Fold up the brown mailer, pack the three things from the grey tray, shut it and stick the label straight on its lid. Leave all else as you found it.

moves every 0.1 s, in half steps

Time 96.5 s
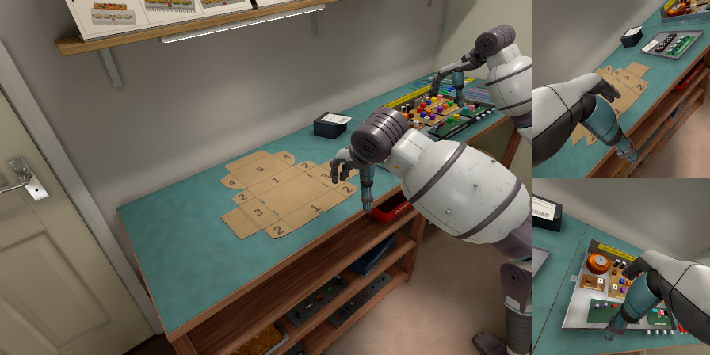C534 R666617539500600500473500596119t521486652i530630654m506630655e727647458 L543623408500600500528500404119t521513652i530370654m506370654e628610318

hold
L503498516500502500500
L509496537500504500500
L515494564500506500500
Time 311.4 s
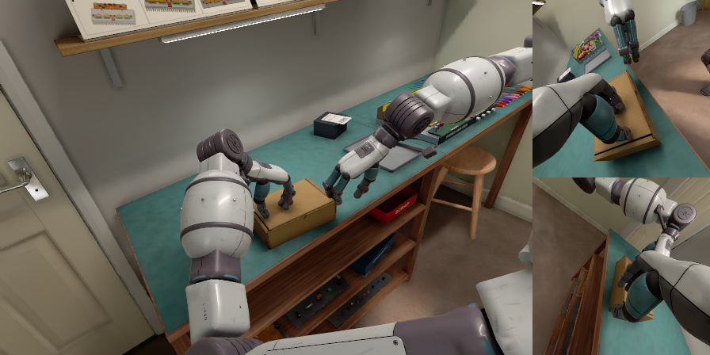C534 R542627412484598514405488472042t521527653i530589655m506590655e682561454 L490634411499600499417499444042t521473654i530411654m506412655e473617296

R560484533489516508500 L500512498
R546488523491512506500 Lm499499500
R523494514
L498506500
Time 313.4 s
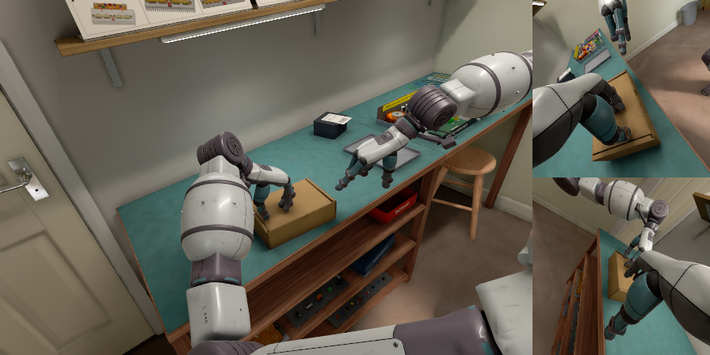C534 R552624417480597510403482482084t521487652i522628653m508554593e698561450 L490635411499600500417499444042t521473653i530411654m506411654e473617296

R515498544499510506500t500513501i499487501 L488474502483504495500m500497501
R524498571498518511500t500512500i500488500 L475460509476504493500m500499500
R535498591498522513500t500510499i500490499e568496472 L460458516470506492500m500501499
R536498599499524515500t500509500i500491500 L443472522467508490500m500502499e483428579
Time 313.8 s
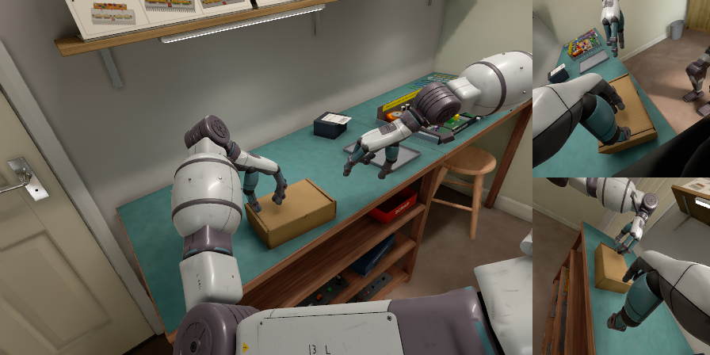C534 R558623433474596512403474495057t521504653i521610654m508554593e708561446 L484627412505598481414495449043t521473653i530411654m506409655e472611306

R536496599499526515500t500509500i500490500 L431490524467508488500i500500501e479410576
R534498599497526515500t500511500i500490500 L433498522472506491500e484416564
R534496599499524515500t500511500i500489500 L448498517478504494500e493434555
R536496599499524515500t500510500i501489500 L471498508e496462531
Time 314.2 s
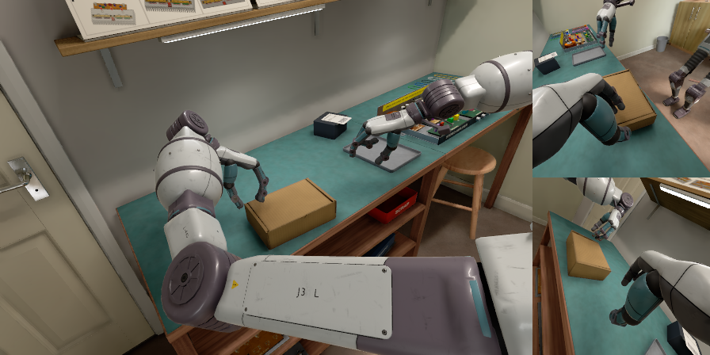C534 R564623452467593515407466511041t521515653i521599654m508554593e719561439 L472627415511593464412492453042t521473653i530411655m506410654e469594320

R538496598499526515500t500510500i501489500 L490498502496502501500e500486508
R536496597499526515500t500509500i501489500
R536498597499526515500t500509500i501489500
R534496599501526514500t500509500i500496500
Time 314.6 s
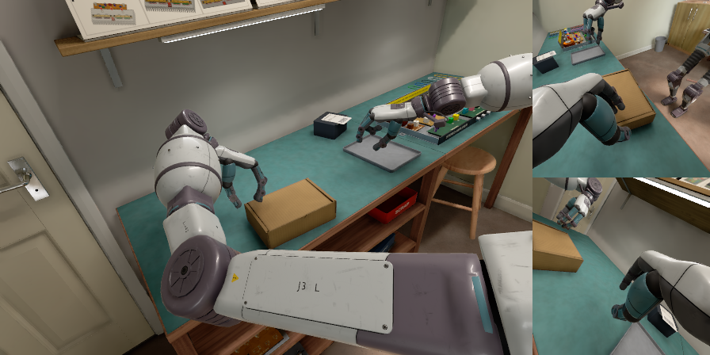C534 R572622475460589520416455531022t521527653i523584655m508554593e726563435 L471626415510592462412491454042t521473653i530411655m506410654e469592322

R536496599501526514500t500510500i500495500
R536496597499524515500t500502499i500496499
R536496597499524515500t501511497i502484496m500500497
R534498599501526514500t500501500i500499500m499500500
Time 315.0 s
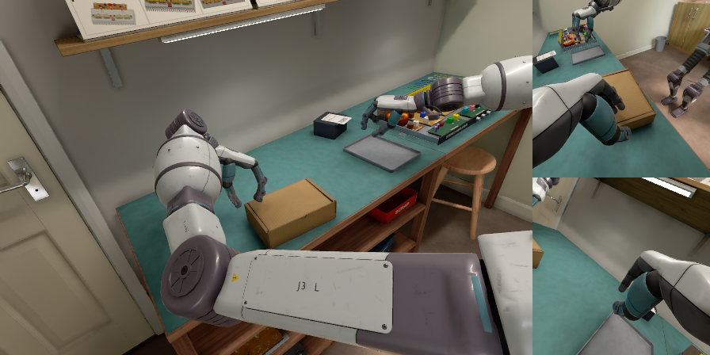C534 R579621496455585527428448545008t522536652i524574653m509554591e729567432 L471626415510592463412491454042t521473653i530411655m506410654e468592322

R534498599501526514500t500502500i500499500m500500501
R534498597499526515500t501513497i502491497m500500498
R534496597499526515500t500499501i500503501m500500501
R532496598499526515500t500504500i500498500m500500499e490534500
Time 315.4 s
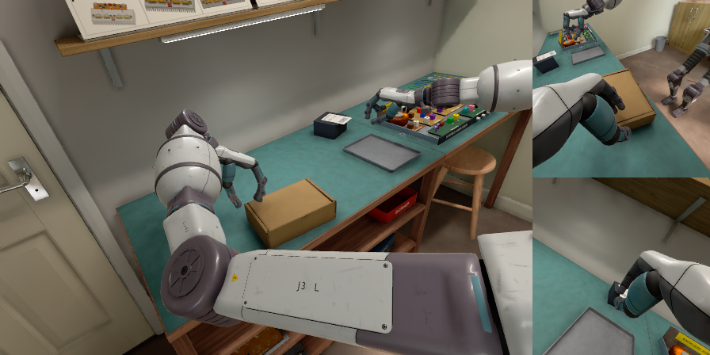C534 R586620517452581534443442558002t522541652i525574653m508554592e729573431 L471626415510592463412491454042t521473653i530411655m506410654e468592322

R532496598501526514500t499492502i498510503m500500502e484534503
R527496582500522512500i499505501
R520498561500518510500
R511498535
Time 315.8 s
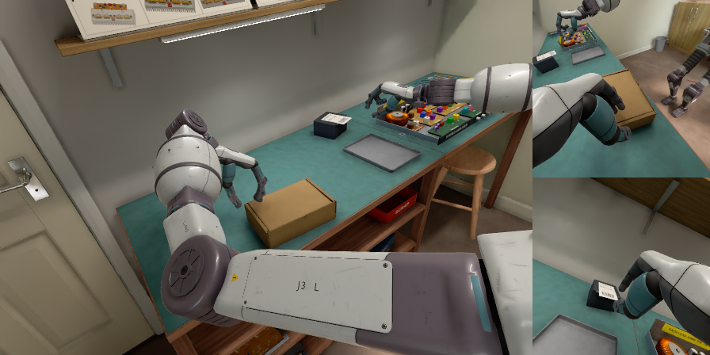C534 R592619533450577540457438566011t521536653i523580655m508554593e726578432 L471626415510592463412491454042t521473653i530411655m506410654e468592322

hold
R498500500502502500500
hold
hold
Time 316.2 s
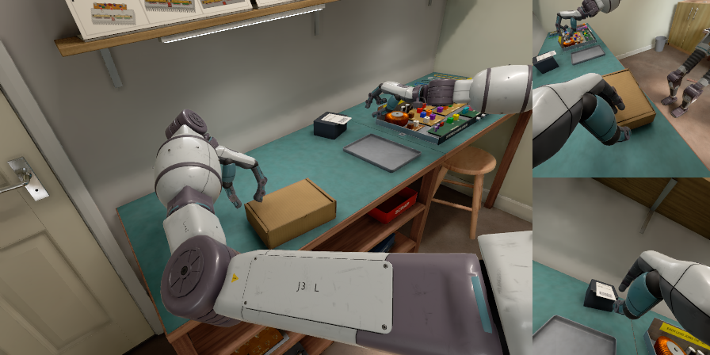C534 R592619534451577541457438566011t521536653i523580655m508554593e726580432 L471626415510592463412491454042t521473653i530411655m506410654e469592322

hold
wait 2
R498496498
hold
R500498500
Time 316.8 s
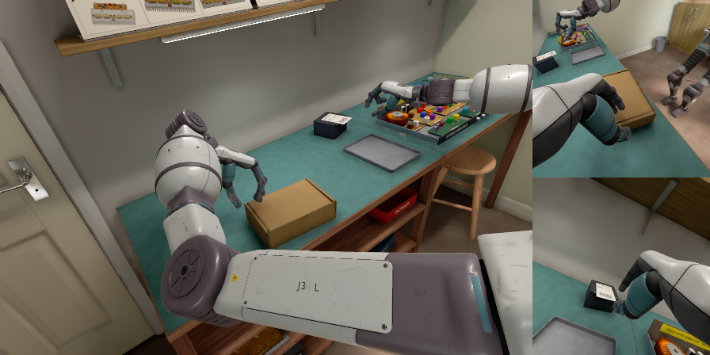C534 R592619534451577541457438566011t521536653i523580655m508554593e726580432 L471626415510592463412491454042t521473653i530411655m506410654e469592322

hold
hold
R489514508505500507500
R479530518511500512500
R473548526513500516500e460604486
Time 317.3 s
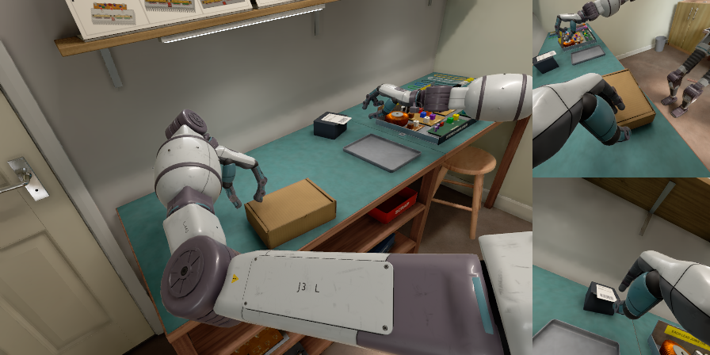C534 R589622536447572544461432562011t521535653i523580655m508554593e723587431 L471626415510592463412491454042t521473653i530411655m506410654e468592322

R470548533516500519500e448626476
R471550530516500519500e431652461
R475550527516500517500
R479546529516502517500
